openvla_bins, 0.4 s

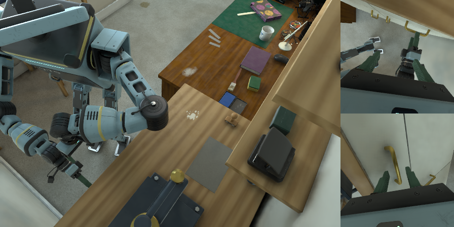R -376 325 1036, 64 72 26, -51 14 85, 45. L -368 151 930, -4 52 85, -51 72 -47, 90. Base. Camera 1827, 4 -53 -85

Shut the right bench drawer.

88 88 121 128 129 128 110 128 128 128 128 128 128 208 128 128 128
